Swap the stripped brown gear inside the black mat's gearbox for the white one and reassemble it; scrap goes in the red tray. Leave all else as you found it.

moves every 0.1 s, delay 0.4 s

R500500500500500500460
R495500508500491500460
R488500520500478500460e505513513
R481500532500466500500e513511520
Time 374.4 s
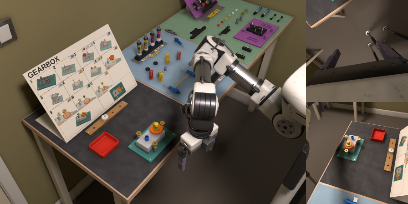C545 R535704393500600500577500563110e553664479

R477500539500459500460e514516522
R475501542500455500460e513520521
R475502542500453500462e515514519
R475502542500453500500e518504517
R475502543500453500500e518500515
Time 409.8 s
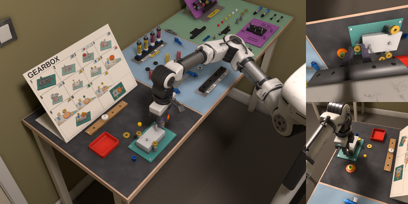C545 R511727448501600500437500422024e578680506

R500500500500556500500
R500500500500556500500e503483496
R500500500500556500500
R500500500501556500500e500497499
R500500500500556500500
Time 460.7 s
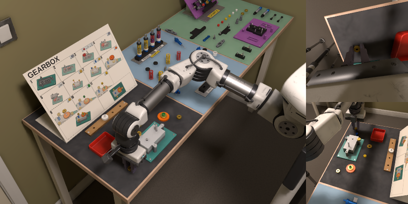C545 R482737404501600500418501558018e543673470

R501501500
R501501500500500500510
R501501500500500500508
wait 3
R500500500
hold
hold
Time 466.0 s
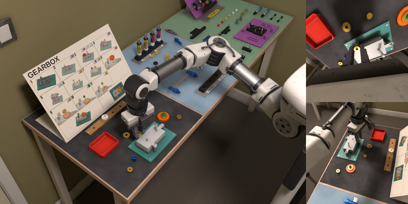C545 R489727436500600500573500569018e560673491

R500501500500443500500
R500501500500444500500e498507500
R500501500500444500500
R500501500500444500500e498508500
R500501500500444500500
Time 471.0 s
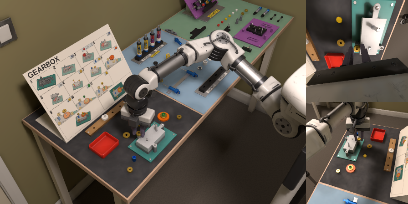C545 R489727435501600500592499460019e561665489

R500500500500477500500
R500500500500453500500e498510503
R500500500500444500500
R500500500500444500500e498512503
R500500500500444500500
R500500500500444500500e499510503
R500500500500444500500
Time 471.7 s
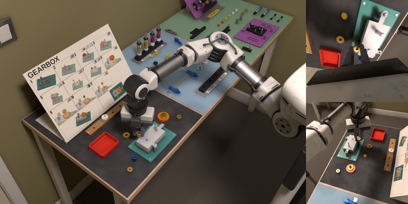C545 R489727435501600500600499493018e561667489

R500500500500444500500e498510502
R500500500500443500500
R500500500500443500500e498509501
R500500500500444500500
R500500500500444500500e499508501
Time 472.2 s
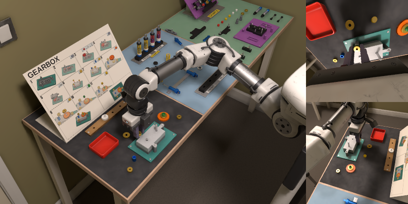C545 R489727435501600500557500582018e559673491

R500500500500444500500
R500500500500443500500e498507500
R500500500500443500500
R500500500500444500500e498507500
R500500500500444500500
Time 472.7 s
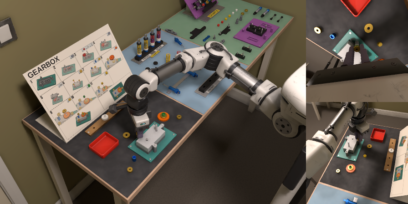C545 R489727436500600500457500591018e558678492

R500500500500444500500e499505500
R500500499500444499500
R500500499500443499500e498505499
R501500500500443500500
R501500500500444500500e499505500
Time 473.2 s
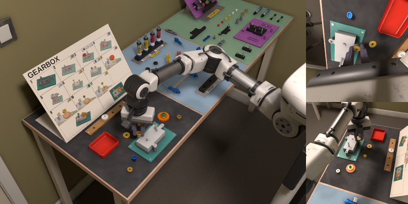C545 R488727436500600500400500509018e558683492

R501500500500444500500e501495500
R501500500500443499500e502489500
R501500500500443499500e501495500
R501500500500447499510
R501500500500466500506
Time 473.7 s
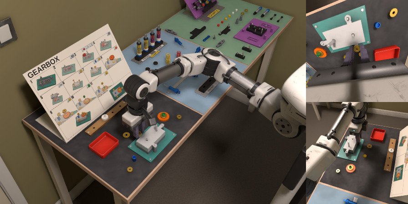C545 R488727436500600500442500418018e557686492

R501500500500489500500
R501500500500519499500e501495500
R501500500500544499500
R500500501500555500500e503492501
R500501501500557500500
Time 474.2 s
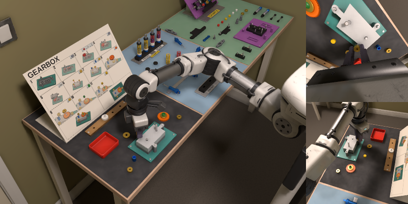C545 R488727435500600500530500405018e557685492

R500500500500557500500e502492500
R500500499500556500500
R500500500500556500500e501491499
R500500500500556500500
R500499500500556500500e501491499
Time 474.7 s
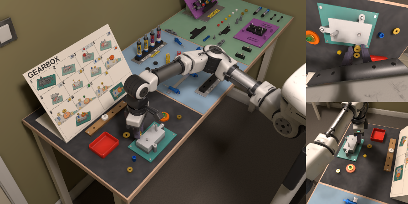C545 R489727436500600500460500408024e558682492

R500500500500556500500
R500500500500557500500e502490499
R500500500500557500500
R500499500500556500500e502488498
R500500500500556500500
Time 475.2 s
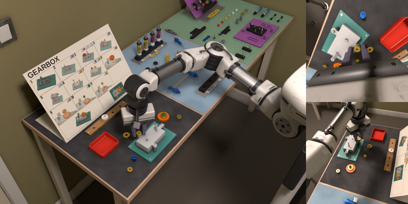C545 R489727436500600500401500488024e559678492

R500500500500556500500e502488497
R500501499500556500500
R499499500500556500500e502488497
R500499500499556500500e503486497
R500500500500557500500e501495499
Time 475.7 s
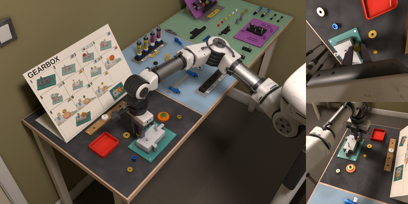C545 R489727436500600500440500580024e560672491

R500501500500557500500
R500500500500556500500
R500500500500556500500e501501501
R500500500500556500500e500505502
R500500500500556500500
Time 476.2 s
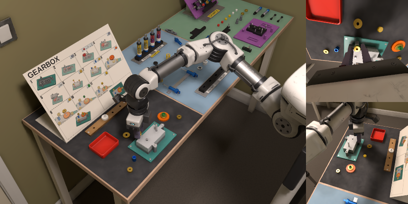C545 R489727435500600500539500592024e561667490

R500499500500557500500
R500500500500553500484e503487496
R500500500500534500500
R500500500500515500500
hold
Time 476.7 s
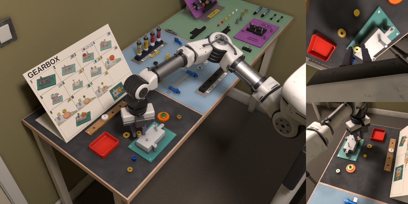C545 R489727436501600500599499513024e561667489

R500500500
hold
hold
hold
hold
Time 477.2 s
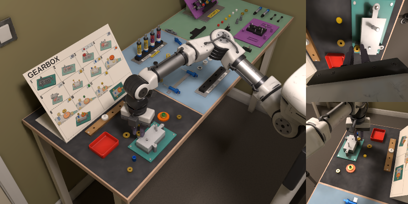C545 R489727436501600500592499460019e561663488

R500500500500477500500
R500500500500454500500e498511504
R500500500500444500500
R500500500500444500500e498512504
R500500500500444500500
R500500500500444500500e498510502
R500500500500443500500
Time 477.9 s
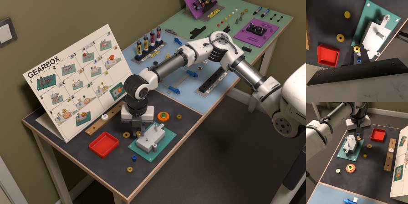C545 R489727436501600500600499502018e561666489

R500500500500443500500e498511502
R500500500500444500500
R500500500500444500500e497511501
R500500500500444500500e498509501
R500500500500444500500
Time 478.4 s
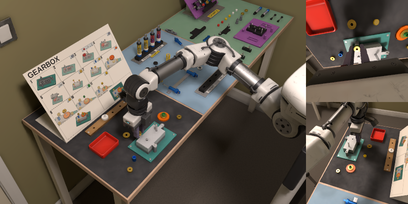C545 R489727436500600500548500588018e560672491

R500500500500443499500e498508500
R500501500500443499500
R500501500500444500500e498507500
R500501500500444500500
R500501500500443500500e498507500
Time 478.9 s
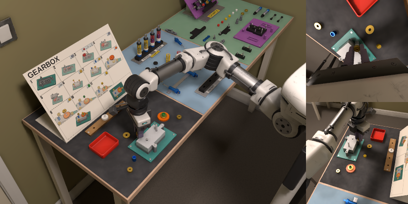C545 R489727436500600500448500586018e559678492

R500501500500443500500
R500501500500444500500e499505500
R500501500500444500500
R500501500500444500500e499505500
R501501500500444500500
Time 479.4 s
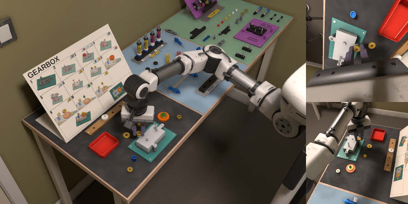C545 R488726436500600500400500498018e557682492

R501501500500443499500e500500500
R501501500500443499500e502490500
R501501500500444500500e501493500
R501501500500447500510
R501501500500465499506e498503499
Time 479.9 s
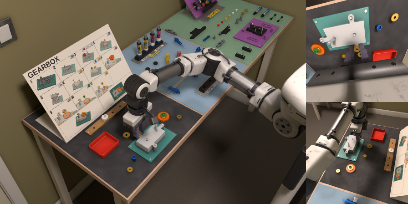C545 R488726436500600500451500413018e557685492

R501501500500489499500
R501501500500520500500
R501501500500544500500e501496500
R500500500500554500500e502491500
R499499500500556500500
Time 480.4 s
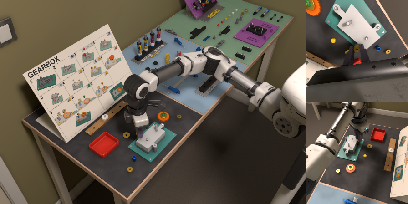C545 R488726435500600500532500405018e557684492

R500499500500557500500e502492500
R500500500500557500500
R500500500500556500500e501492499
R500500500500556500500
R500500500500556500500e502490499
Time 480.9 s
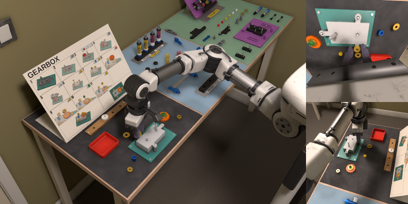C545 R489727435500600500451500413024e558682492

R500500500500556500500
R500500500500556500500e502490499
R500500500500557500500
R500500500500557500500e502488498
R500500500500556500500
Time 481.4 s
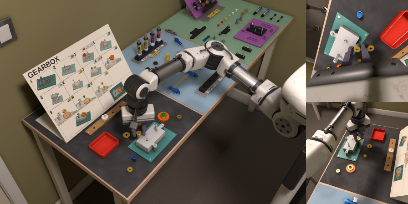C545 R489727435500600500400500499024e559677491

R500499500500556500500e502487497
R500500500500556500500
R500499500500556500500e503487497
R500500500500556500500
R500500500500557500500e500500500
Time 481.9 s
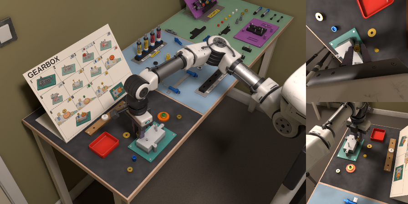C545 R489727435500600500449500586024e560672491

R500500500500557500500
R499500500500556500500
R500500500500556501500e500502501
R500500500500556501500
R500500500500556500500
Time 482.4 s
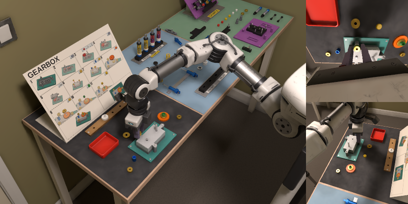C545 R489727436501600500549499587024e561667490

R500500500500556500500e499502500
R500500500500553500484
R500500500500535500500
R500500500500515500500
hold
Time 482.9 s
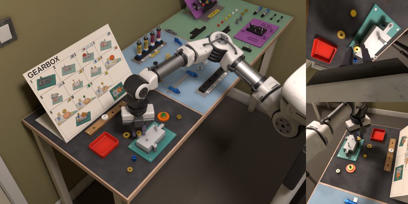C545 R489727436501600500600499502024e561667489

hold
R500500500500500500500
hold
hold
hold
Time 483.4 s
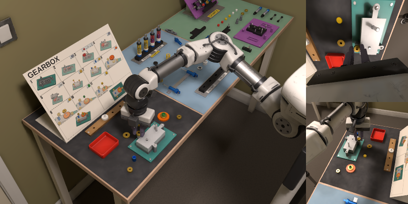C545 R489727436501600500592500460018e561667489

R500500500500477500500
R500500500500454500500e499510503
R500500500500444500500
R500500500500444500500e498511503
R500500500500444500500
R500500500500444500500e498511502
R500500500500443500500e498509501
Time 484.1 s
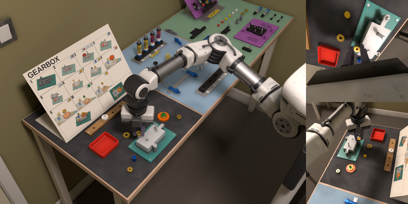C545 R489727436501600500600499502018e560669490

R500500500500443500500
R500500500500444500500e498509501
R500500500500444499500
R500500500500444499500e498508500
R500500500500443500500
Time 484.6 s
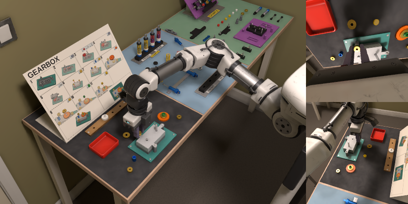C545 R489726436500600500548500588018e559675491

R500501500500443500500e499508501
R500501500500444500500
R500501500500444500500e499505500
R500501500500444500500
R500501500500444500500e500506501
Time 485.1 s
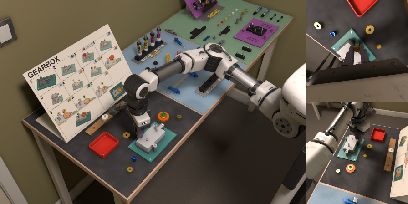C545 R489726436500600500448500585018e558680492

R500501500500443500500
R500501500500443500500e499505500
R500501500500444499500
R500501500500444500500e501493500
R500501500500443500500e503489501
